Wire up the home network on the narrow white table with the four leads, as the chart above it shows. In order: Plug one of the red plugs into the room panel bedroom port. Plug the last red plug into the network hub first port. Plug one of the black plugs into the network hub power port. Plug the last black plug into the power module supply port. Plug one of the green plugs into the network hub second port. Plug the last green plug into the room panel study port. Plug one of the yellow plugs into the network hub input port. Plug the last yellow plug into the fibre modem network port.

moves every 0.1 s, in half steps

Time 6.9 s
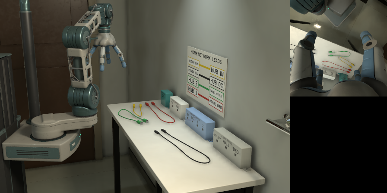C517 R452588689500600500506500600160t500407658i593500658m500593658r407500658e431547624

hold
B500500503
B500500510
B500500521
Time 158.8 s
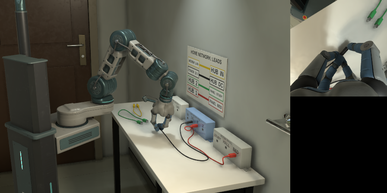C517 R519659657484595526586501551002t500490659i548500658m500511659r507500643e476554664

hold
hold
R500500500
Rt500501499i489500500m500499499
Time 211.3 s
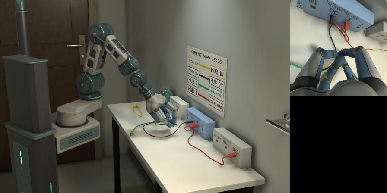C517 R531654655558581489481500402010t500484657i523500657m500514657r512500637e448549686

R525502460500466494500
R525504460500464494500
R527502460500464494500
R526502462500466494500
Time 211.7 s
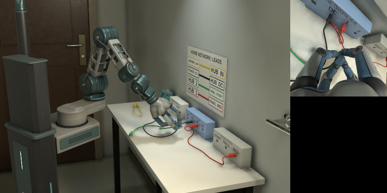C517 R537654647562578504507500400010t500484657i523500657m500514657r512500637e455552674

R532504466500468494500
R540504475500472494500
R546504485502478496500
R554506497502484498500
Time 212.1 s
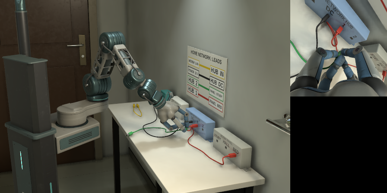C517 R546655642562576517525500403010t500484657i523500657m500514657r512500637e464557662

R556508501500490498500
R550508505500492498500
R538506506
R524504504
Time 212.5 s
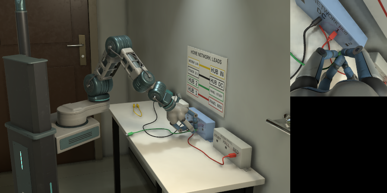C517 R556657643562576520530500405010t500484657i523500657m500514657r512500637e471561658

R512502504
R504502502
hold
hold
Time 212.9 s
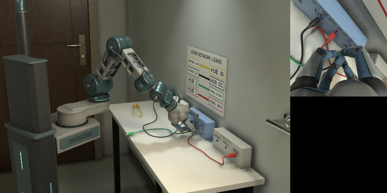C517 R557657644562576520530500405010t500484657i523500657m500514657r512500637e473561658

hold
hold
R508500500500496498500
R516500500500492496500
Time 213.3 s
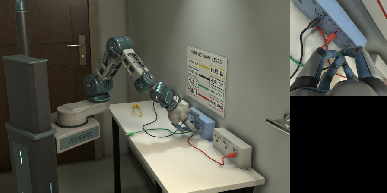C517 R558657644562575521532500405010t500484657i523500657m500514657r512500637e473561658

R516500500500492496500
R510500502
R508500502
R508500502
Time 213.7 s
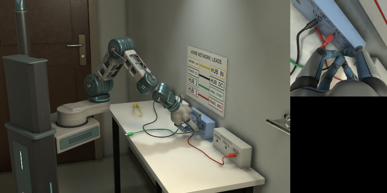C517 R561657644563574523535499406010t500484657i523500657m500514657r512500637e475563656

R508500502
R506500502
R504502500
R504504500t500500501m500496500
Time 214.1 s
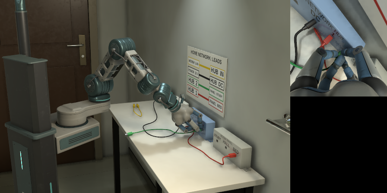C517 R562657644563574523534499406010t500484657i523500657m500514657r512500637e476563656

R504506500t500499501m500494500
R504504500m500492500
R504502498t500502499i499500500m500491498
Rt500504498m500491496
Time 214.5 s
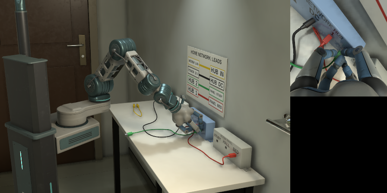C517 R562658644563574523534499406011t500481659i523500657m500511659r512500637e476564655

R502500502t500507497i498500501m500492494
R502498504
R502498506
R502500506t500503499i500500499m500500499
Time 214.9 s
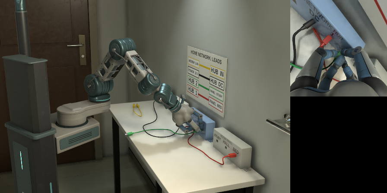C517 R562658644563574522534499406010t500482658i522500658m500512658r512500637e476564656

R504502504502500496500t500504498m500500499
R504502502504500490500t500506497i501500498m500499498
R502504500506500484500t500507497i502500499m500496497
R502502500506500480500t500507496m500494496
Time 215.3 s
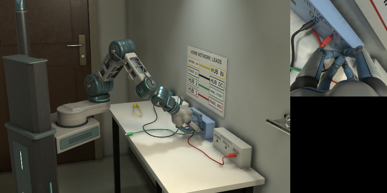C517 R563658645569568525534499406011t500485657i523500656m500515658r512500637e476565654

R502502500504500486500t500506497i500500501m500491496
R502500500502500494500
hold
hold
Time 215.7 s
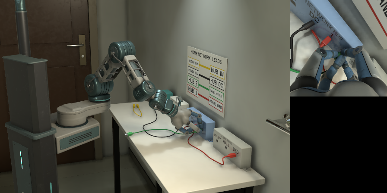C517 R563658644572564526534499406010t500485657i523500657m500514658r512500637e476566651

Rt500502501i497500500m500494499
Rt500503502m500489499
Rt500505502i498500500m500490499
Rt500507499m500489498
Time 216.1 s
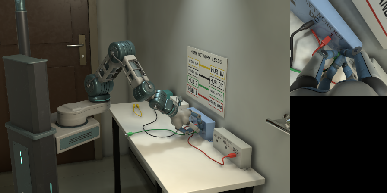C517 R563658644572564526534499406010t500484661i520500657m500513661r512500637e476566651

Rt500510496m500485494
Rt500511492m500482490
hold
hold
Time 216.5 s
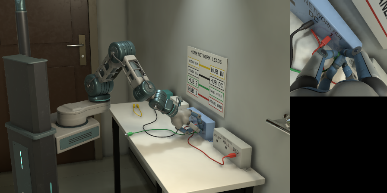C517 R563658644572564525534499406009t500484659i520500657m500512660r512500637e476566651

Rt500504497m500498497
Rt500507496m500499497
Rt500509495
Rt500511495m500494495
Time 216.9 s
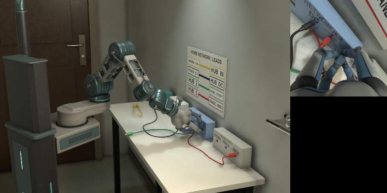C517 R563658645572564526534499406011t500486657i520500657m500516659r512500637e476566652

Rt500511495m500488493
Rt500510496m500482491
hold
R500502500500500498500
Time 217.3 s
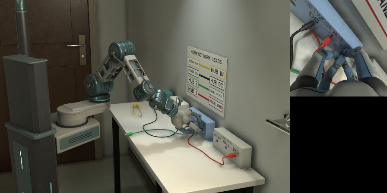C517 R563658645572564526534499406009t500486657i520500657m500515659r512500637e476566652

R500502502502500494500t500499500m500490498
R502502502504500492500i499500500m500487497
R504500504504500486500
R504500504504500482500t500504499m500484494
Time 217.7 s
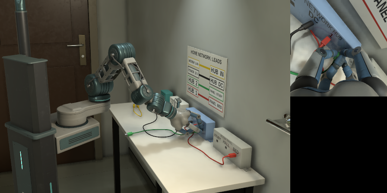C517 R563658644577558527534499406010t500482659i520500658m500512660r512500637e476568649

R504500506506498484500t500508497m500483491
R504502506504498488500t500513496m500483490
hold
Rt500505498m500499497
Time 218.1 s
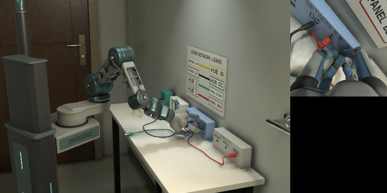C517 R563658645581552528534498406009t500484660i520500658m500512660r512500637e476571646

R506500504t500507496
Rt500509494
Rt500510493m500492494
Rt500510493m500487493
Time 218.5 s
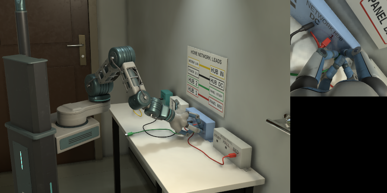C517 R563658645581552528534498406010t500486657i520500658m500515658r512500637e476571646

Rt500510494m500482491
hold
hold
R502496502
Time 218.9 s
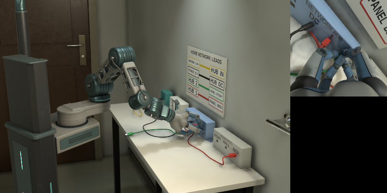C517 R563658645581552528534498406009t500486656i520500658m500514658r512500637e476571646

Rt500501502m500492498
R502494500t500502503m500488497
R504494500m500487497
Rt500506500m500485494
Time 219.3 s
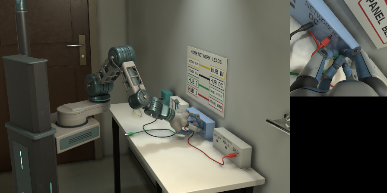C517 R563657644581552528534498406010t500483661i520500658m500512660r512500637e476571646

R506498504t500510496m500482491
Rt500513492m500483490
R504500504
Rt500504496m500498497
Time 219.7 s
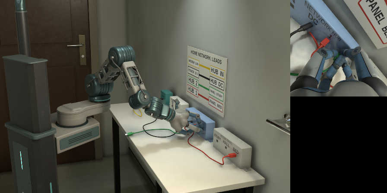C517 R564657645581552528534498406009t500483660i520500658m500512660r512500637e476571646

Rt500506494m500498497
Rt500495496i504500500m500509500
Rt500489497i506500500m500510500
Rt500484500i508500500m500511500
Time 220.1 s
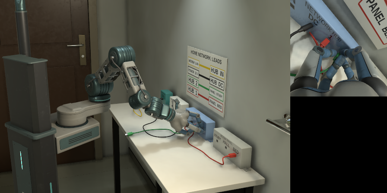C517 R564657645581552528534498406024t500476656i521500656m500520659r512500637e476571646

Rt500492503i509500501m500504501
Rt500501503i509500503m500498501
Rt500507502i509500505m500495501
Rt500506501i504500504
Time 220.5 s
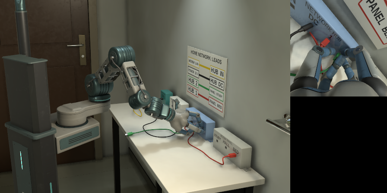C517 R563657645581552528534498406026t500475659i522500657m500520660r512500637e476571646

Ri501500503
Ri500500503
Ri501500503
Ri503500503
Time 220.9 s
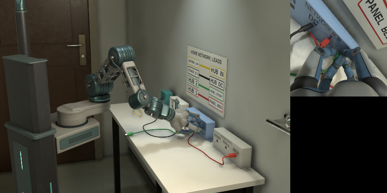C517 R564657645581551528534498406022t500477659i519500658m500518660r512500637e476571646

Ri506500503
Ri509500502
R502502502500500502500i511500501
R498500500498502508500i510500499
R492498498498502514500i510500499
R484498498498502516500i509500499
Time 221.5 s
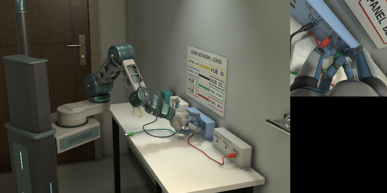C517 R563657645578556527533499406022t500477659i526500657m500518660r512500637e475569648

R478502494496504516500i502500500
R480504494496504514500t500502499i495500500m500501498
R486504496498502510500i493500501
R494504496t500503498i494500500
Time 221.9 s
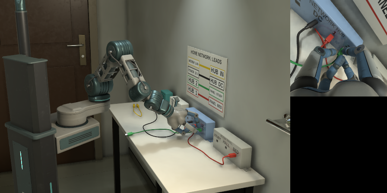C517 R559658644573563524531500405021t500478659i526500657m500519659r512500637e473565651

R498502498500500502500t500502499i496500500m500501499
hold
hold
Rt500514498m500486497
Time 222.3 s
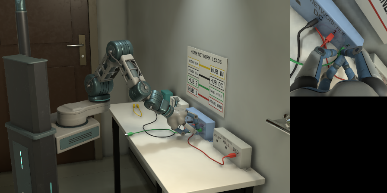C517 R558658643573564524531501405020t500480658i522500657m500519658r512500637e473565651

hold
hold
Rt500508498m500492497
Rt500511496m500487494
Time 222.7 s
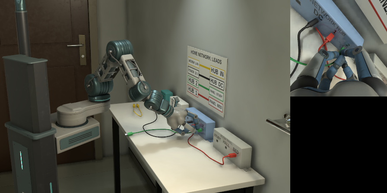C517 R558658643573564524531501405003t500490658i522500657m500511657r512500637e473565651

Rt500515493m500482490
Rt500517491m500480489
Rt500519488m500478486
Rt500521485
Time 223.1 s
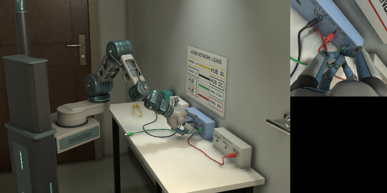C517 R558658643573564524531501405001t500491658i522500657m500512658r512500637e473565651

hold
hold
hold
R506498502
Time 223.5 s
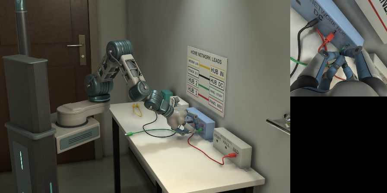C517 R558658643573564524531501405001t500491657i522500657m500511657r512500637e473565651

R510498504
R516498506
R522496508
R526496510t500505497m500489495
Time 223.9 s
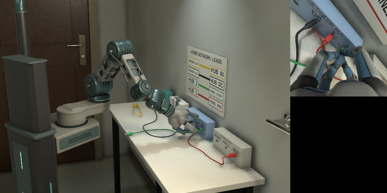C517 R560657644572565524531501405001t500491657i522500657m500511657r512500637e474565652

R530496512t500507496m500484493
R532496510t500510495
R536496512t500513493m500483492
R538496512t500517492m500482491
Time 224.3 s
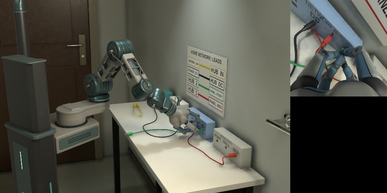C517 R561657644571566524531502405001t500489657i522500657m500510657r512500637e475565652

R540496512t500521490m500481490
R538496512
R536498510
R524500506
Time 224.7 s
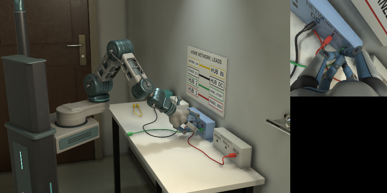C517 R560657644571566524531502405001t500491658i522500657m500511658r512500637e475565653

R512502502
R506504500
R500504498
Rt500505495m500489493
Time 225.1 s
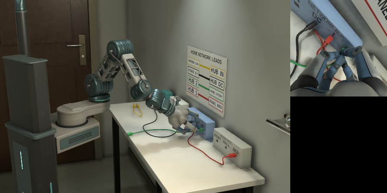C517 R560657644573564524531501405001t500491658i522500657m500512658r512500637e474565652

R502504498t500506492m500485490
R502502498t500508490m500482489
Rt500513488m500479486
Rt500518488m500479486
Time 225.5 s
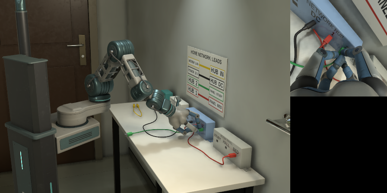C517 R560658644573564524531501405002t500488655i522500657m500508656r512500637e474565652

Rm500480487
Rt500495499i513500500m500507499
Rt500490500m500510500
R496500500t500486500m500510500
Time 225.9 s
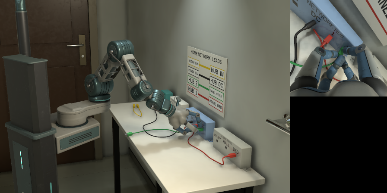C517 R560658644573564524531501405013t500482655i532500657m500514655r512500637e474565652

Rt500490501m500511500
R500500502t500499501m500506501
Rt500504502m500502502
hold
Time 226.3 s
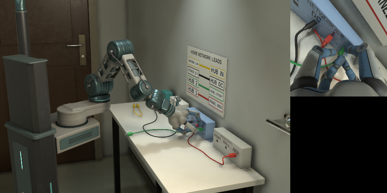C517 R560658644573564524531501405024t500478657i535500657m500521656r512500637e474565652

hold
hold
hold
R498494498
R492488498
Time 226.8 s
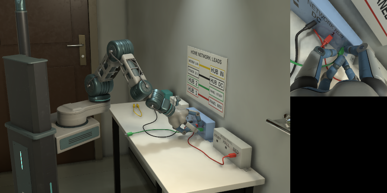C517 R560657644573564524531501405022t500480657i535500657m500520657r512500637e474565652

R480478500500500502500
R468468502498498504500
R446464507496496508500
R426464511494494514500
